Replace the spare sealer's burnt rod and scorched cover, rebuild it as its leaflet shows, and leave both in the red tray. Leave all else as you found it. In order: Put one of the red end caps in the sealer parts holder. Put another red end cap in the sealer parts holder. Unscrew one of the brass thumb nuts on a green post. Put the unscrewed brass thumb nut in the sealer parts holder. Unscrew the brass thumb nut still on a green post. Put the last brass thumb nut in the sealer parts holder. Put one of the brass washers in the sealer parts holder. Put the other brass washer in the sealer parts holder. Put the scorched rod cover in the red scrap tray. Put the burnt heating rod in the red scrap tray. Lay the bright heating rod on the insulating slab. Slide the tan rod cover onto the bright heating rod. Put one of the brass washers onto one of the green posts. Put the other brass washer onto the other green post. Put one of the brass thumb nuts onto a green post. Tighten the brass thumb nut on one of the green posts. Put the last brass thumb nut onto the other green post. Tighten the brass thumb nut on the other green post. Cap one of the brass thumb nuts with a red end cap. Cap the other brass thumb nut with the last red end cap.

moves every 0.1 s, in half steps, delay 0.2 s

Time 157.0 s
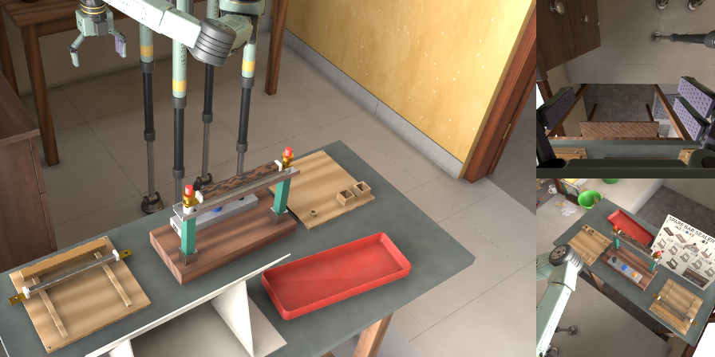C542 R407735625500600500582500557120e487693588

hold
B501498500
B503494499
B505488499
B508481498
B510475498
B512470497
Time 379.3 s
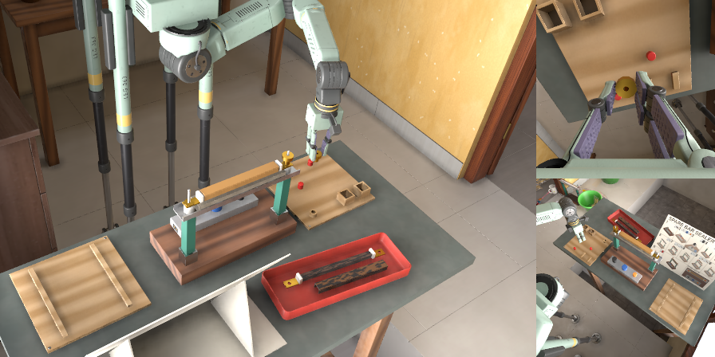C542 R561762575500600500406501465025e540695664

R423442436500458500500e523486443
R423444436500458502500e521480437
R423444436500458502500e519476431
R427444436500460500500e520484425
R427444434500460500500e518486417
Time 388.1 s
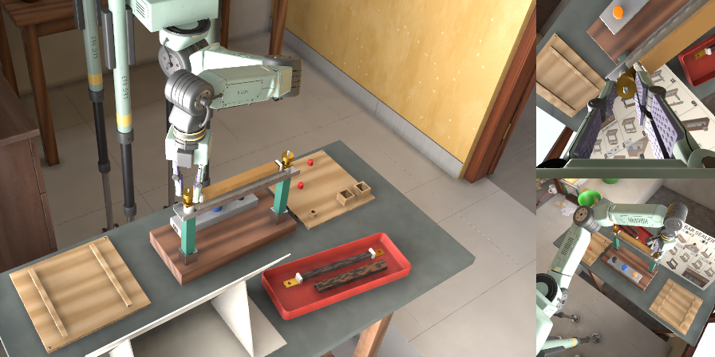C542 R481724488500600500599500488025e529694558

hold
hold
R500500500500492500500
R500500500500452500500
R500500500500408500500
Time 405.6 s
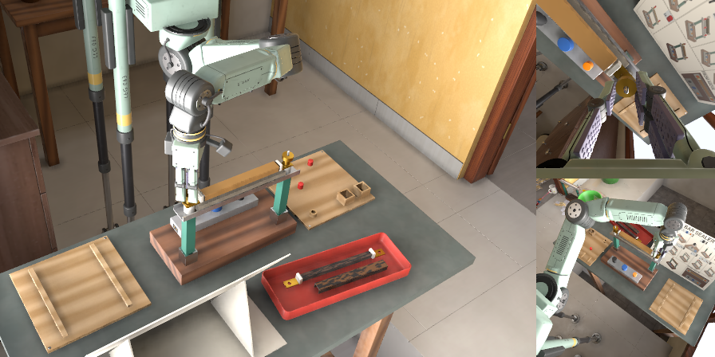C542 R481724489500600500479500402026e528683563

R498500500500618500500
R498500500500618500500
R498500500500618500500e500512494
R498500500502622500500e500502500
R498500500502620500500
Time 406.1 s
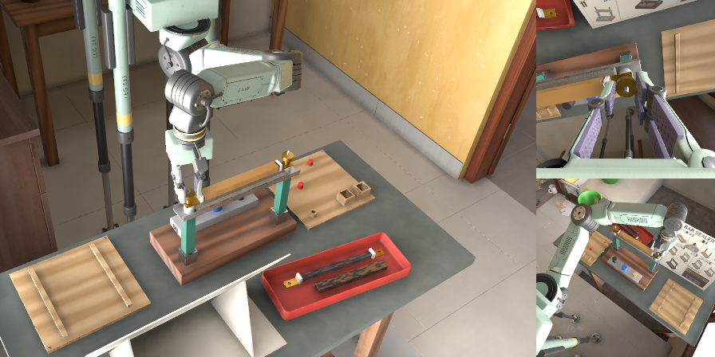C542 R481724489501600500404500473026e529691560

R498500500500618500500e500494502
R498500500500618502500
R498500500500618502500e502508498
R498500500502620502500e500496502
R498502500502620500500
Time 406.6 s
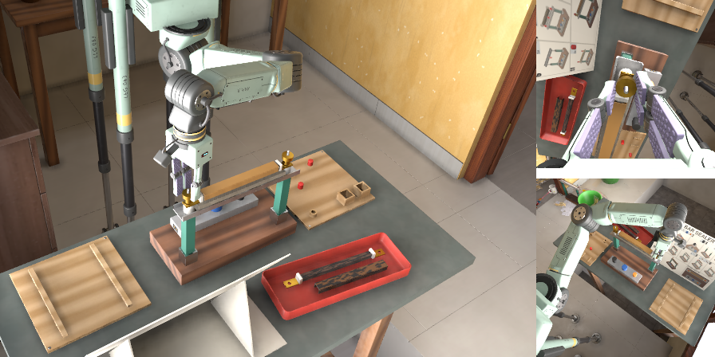C542 R481724489500600500432501573026e529692560

R498500500500620500500e500506498
R500500500500620500500e500496502
R500500500502622500500
R500500500500620500500e500496502
R500500500500620500500e500494502
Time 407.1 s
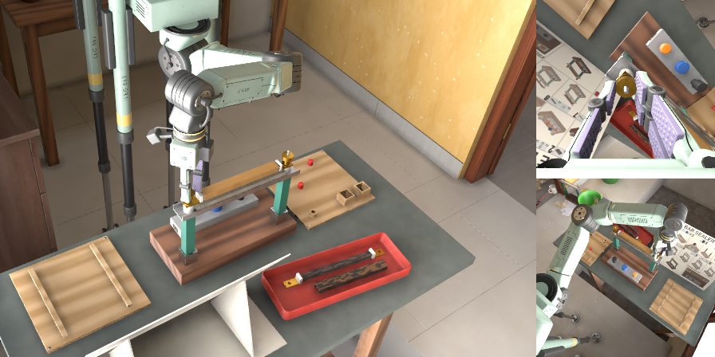C542 R481724488500600500533500594026e529692560

R500500502500620500500
R500500500500620500500e500498500
R500500500502616500500e498494502
R500500500500580500500
R500500500500532500500
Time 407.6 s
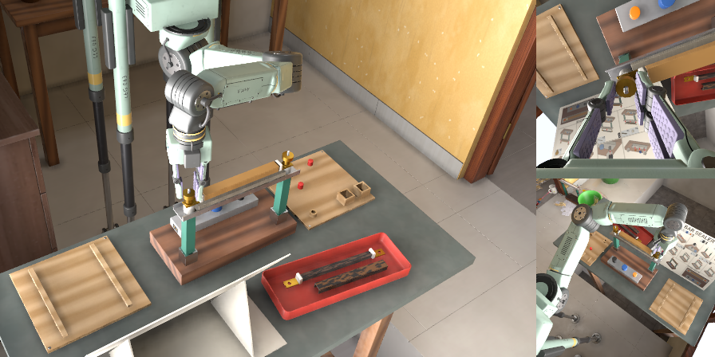C542 R481724488500600500599500513026e529692560

R500500500500506500500
hold
R500500500500500500510
R500500500500500500508
hold
hold
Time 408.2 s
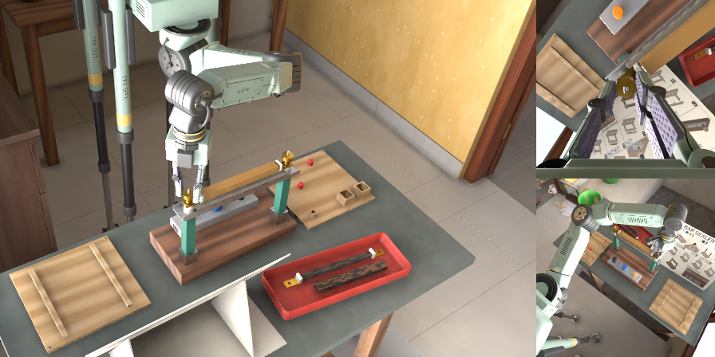C542 R481724489500600500599500488026e529692559

R500500500500496500500
R500500500500460500500
R500500500500414500500
R500500500500388500500
R500500500500380500500
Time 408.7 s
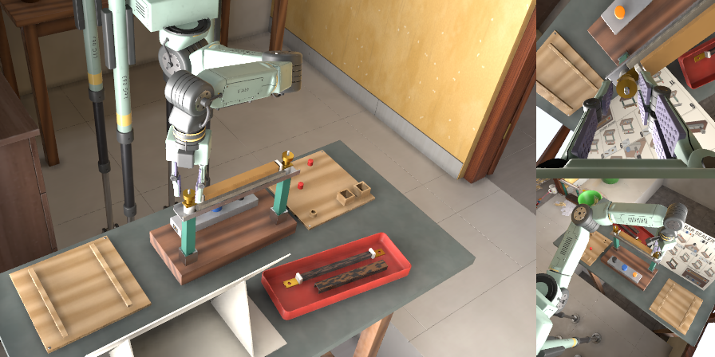C542 R481725489500600500600500499034e529691560

R500500500500380500500
R502500500500380500500
R500500500498378500500
R500500500498380500500e500488506
R500500500500380500500
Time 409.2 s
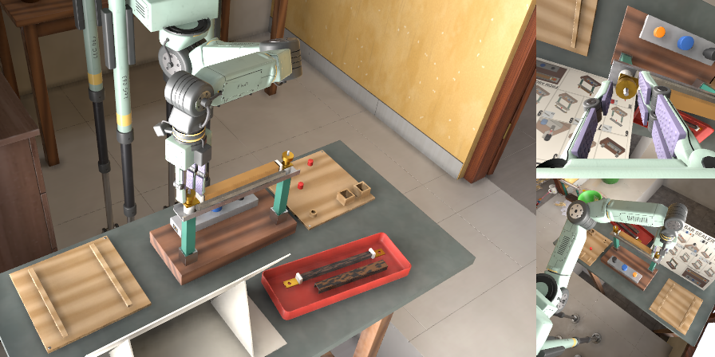C542 R481725489500600500559499581034e528685563

R500500500500382500500e500502500
R500498500500382500500
R500500500500382500500e504508498
R500498500498382500500
R500502500498382500500e502504498
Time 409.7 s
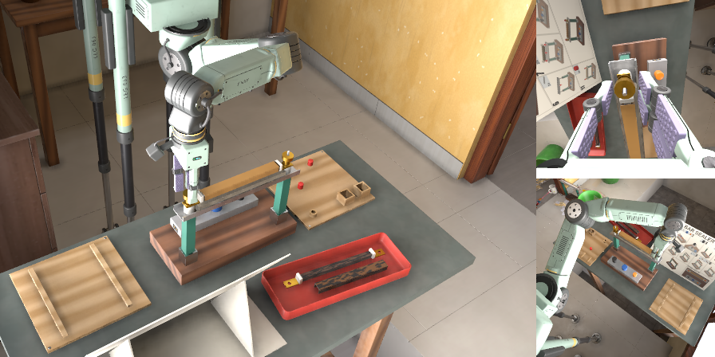C542 R481725489500600500445500584034e527682564

R500500500500382500500e500502500
R500500500500380500500e502506496
R500500500500380500500e500500500
R500500502500380500500e500498502
R500500500500380500500e500500500
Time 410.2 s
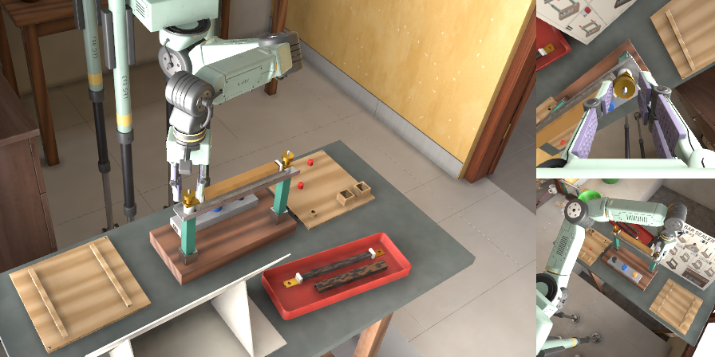C542 R481725488500600500400500491034e527683564

R500500500500382500500e500500500
R500500500500380500500e500502498
R500500500500380500500e500502498
R500500500500384500500e500502498
R500500500500384500483
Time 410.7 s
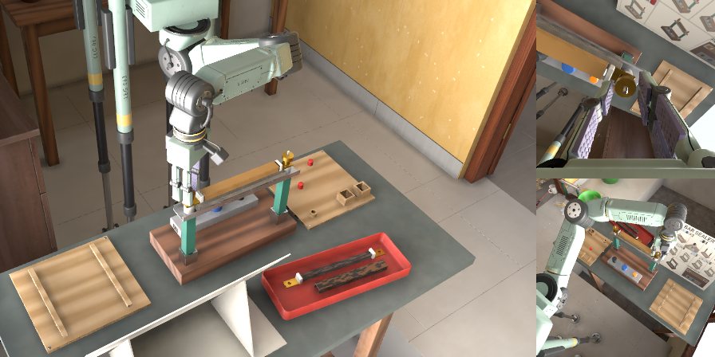C542 R481725489500600500463500407034e528683564

R500500500500420500500
R500500500500466500500
hold
R500500500500500500500
hold
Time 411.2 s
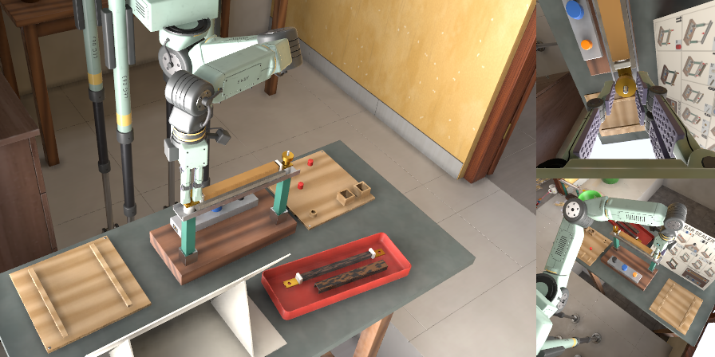C542 R481724489500600500539500408027e527680565

hold
R500500500
R500500500500504500500
R500500500500540500500e504518490
R500500500500586500500
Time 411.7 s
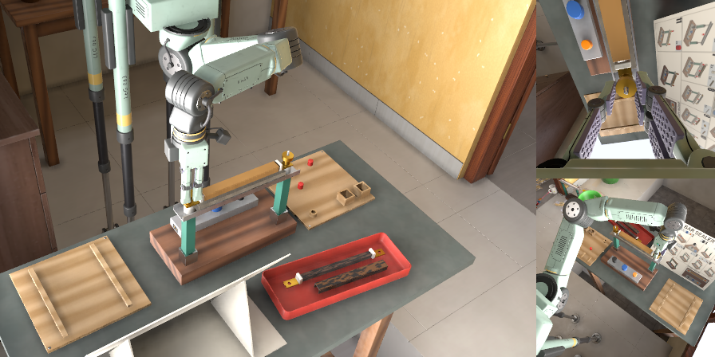C542 R481724489500600500540500408026e527680565

R500500500500614500500
R500500500500622500500
R498500500500622500500
R498500500500620500500
R498500500500622500500
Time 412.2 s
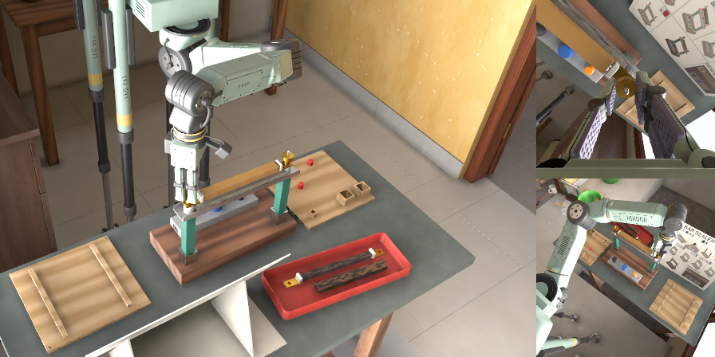C542 R481725489500600500468500405026e528687562

R500500500502622500500
R500500500502622502500e502506498
R498500500500620502500
R498500500500622500500e500494502
R498500500500620500500
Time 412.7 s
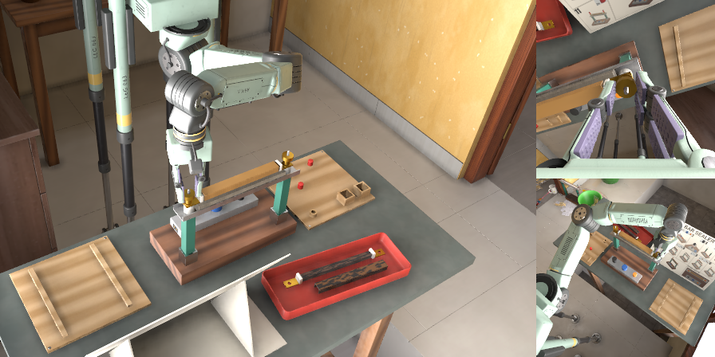C542 R481725489500600500401500486026e529692560

R500500500500620502500e500508496
R500500500500622500500e500496502
R500500500502620500500
R500500500502620500500e500500498
R500500500502600500500e500490504
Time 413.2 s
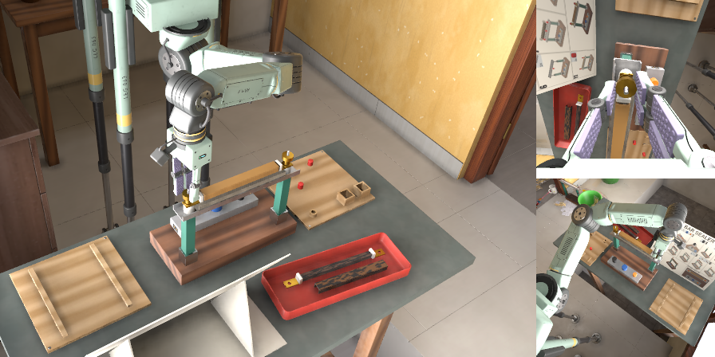C542 R481725488500600500443500582026e529692560

R500500502500578500500
R500500502500562500500
R500500500502558500500
R500500500502558500500
R500500502500558500500e500488506
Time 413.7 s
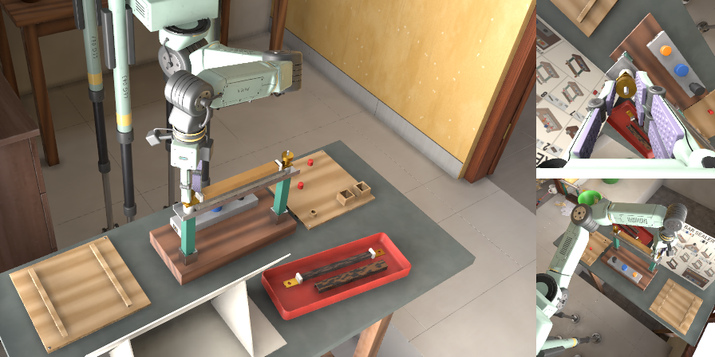C542 R481725489500600500523500597026e529692560

R500500502500558500500e499480510
R500500500500558500500
R500500500502560500500
R500500500502558500500
R500500500500546500500
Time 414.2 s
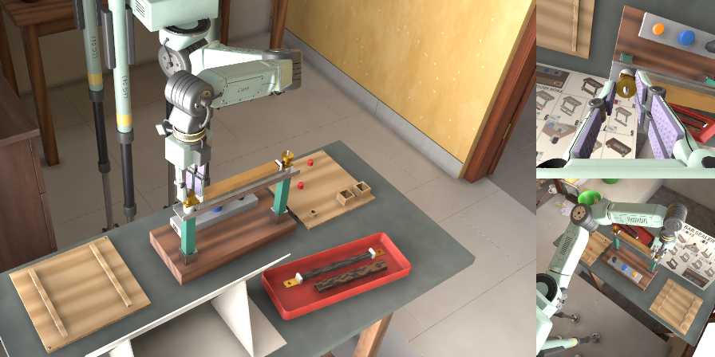C542 R481725488500600500569500572025e529691560

R500500500500530500500
R500500500500522500500
R500500500500520500500e500496502
R500500500500494500500e500498500
hold
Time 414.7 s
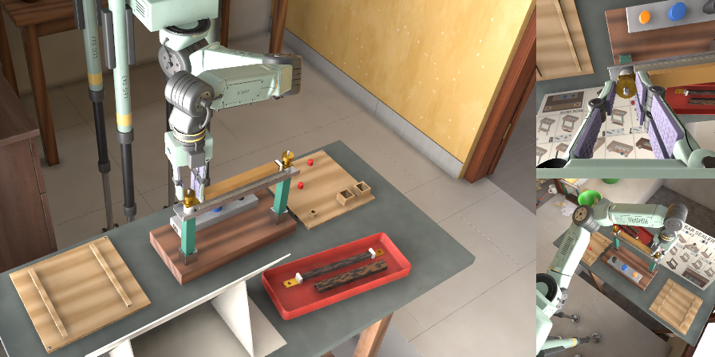C542 R481725488500600500590500543025e529693559

hold
hold
R500500500500498500500
R500500500500498500511
hold
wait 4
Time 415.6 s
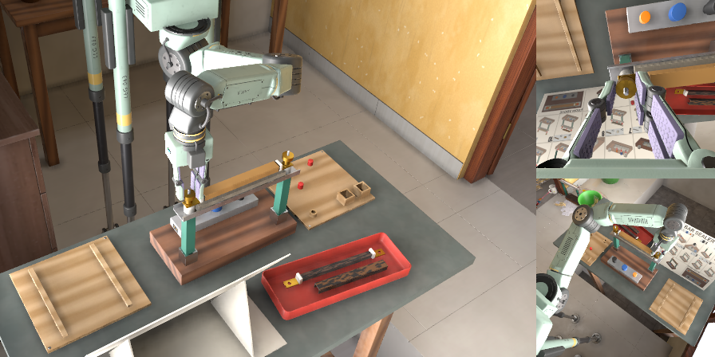C542 R481725489500600500589500545025e529693559

hold
hold
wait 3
R500498500
R500494500
R500494500
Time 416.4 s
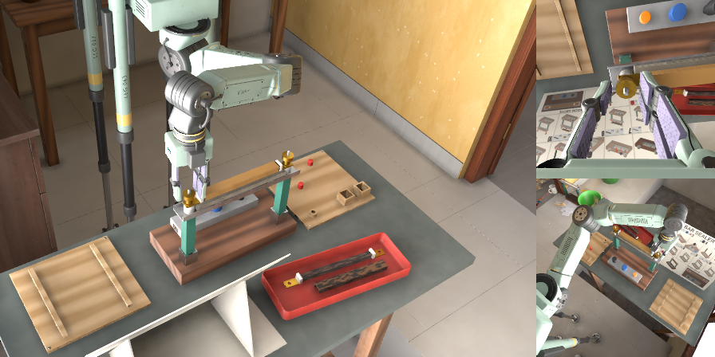C542 R481725489500600500589500546037e529693559

hold
hold
R500476500
R500454504500498500494
R507450520498490500500
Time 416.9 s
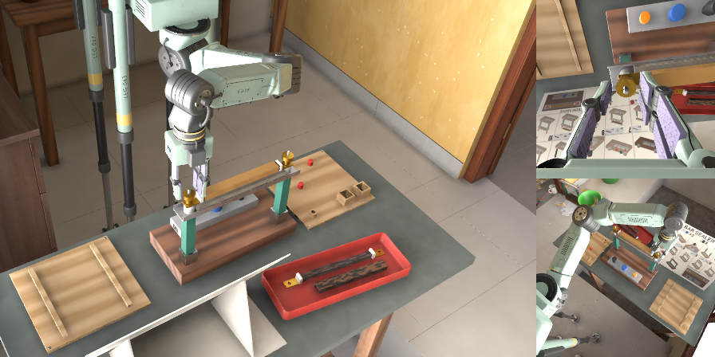C542 R481724489500600500589500546037e529693559

R520464543500480500500
R535484570500468500500
R544498590500462500500
R551514597500458500500
R555526595502458500500
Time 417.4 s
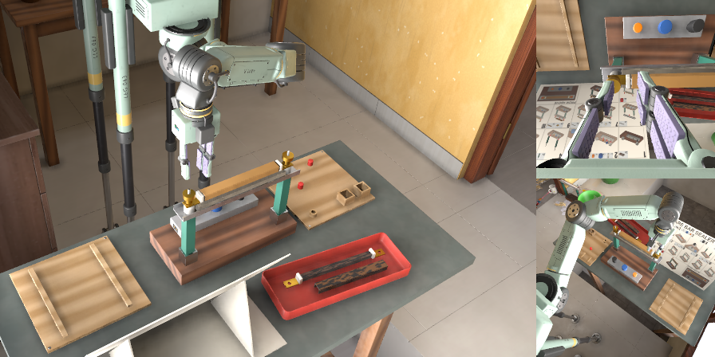C542 R485714497500600500582500558030e533688566

R558538591502458500500
R560546587502458502500
R560552583502458502500e538508614
R562556579502456500500e526494621
R562560575502458500500e518504613
